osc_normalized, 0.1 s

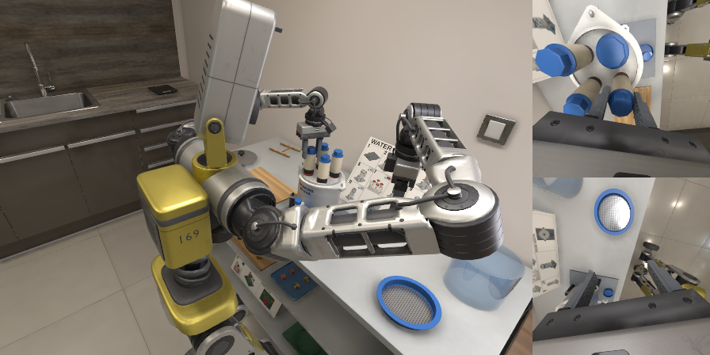R 398 -254 353, 0 0 -100, -87 -50 0, 88. L 478 137 284, 1 0 -100, -95 30 -1, 39. Base. Camera -202 -550 767, 49 69 -53, 83 -56 3

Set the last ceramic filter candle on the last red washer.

[0.000, 0.000, 0.000, 0.000, 0.000, 0.000, -0.59, 0.000, 0.000, 0.000, -0.001, -0.003, -0.358, 0.98, 0.000, 0.000, 0.000]
